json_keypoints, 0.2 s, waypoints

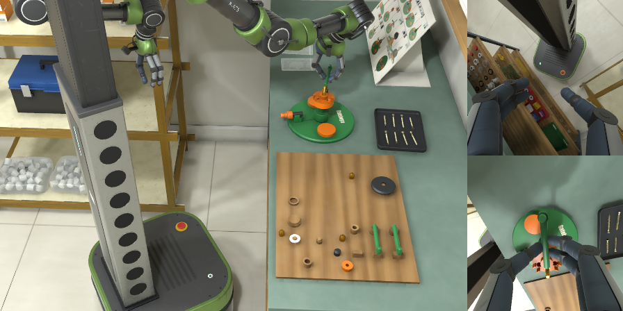R 613 -92 992, 1 -2 -100, 75 -66 2, 5, tips 0 -11 145, 12 12 146, -12 11 146. L 117 189 961, -9 -39 -92, -24 90 -36, 49, tips 0 34 146, 12 -32 146, -12 -33 147. Base. Camera -351 -1330 2118, 33 64 -69, 89 -46 -1
{"right": {"points": [611.6, -90.0, 1112.3, 603.7, -84.0, 992.1, 622.7, -100.7, 992.7], "thumb": [0.0, -11.0, 144.7], "index": [11.5, 11.8, 145.5], "middle": [-11.5, 11.1, 146.3]}, "left": {"points": [127.9, 236.1, 1071.0, 108.2, 220.3, 948.7, 125.0, 157.9, 973.6], "thumb": [0.0, 33.7, 145.6], "index": [11.5, -32.4, 146.2], "middle": [-11.5, -32.9, 146.7]}, "base": [0.0, 0.0, 0.000]}

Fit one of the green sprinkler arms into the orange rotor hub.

{"right": {"points": [610.2, -88.8, 1102.6, 604.8, -84.9, 982.4, 619.9, -98.1, 982.9], "thumb": [0.0, 3.8, 138.0], "index": [11.5, -0.7, 140.0], "middle": [-11.5, -2.4, 140.4]}, "left": {"points": [127.7, 236.2, 1071.0, 108.0, 220.7, 948.6, 125.0, 157.8, 973.7], "thumb": [0.0, 34.0, 145.6], "index": [11.5, -32.7, 146.2], "middle": [-11.5, -33.5, 146.7]}, "base": [0.1, 0.1, 0.000]}
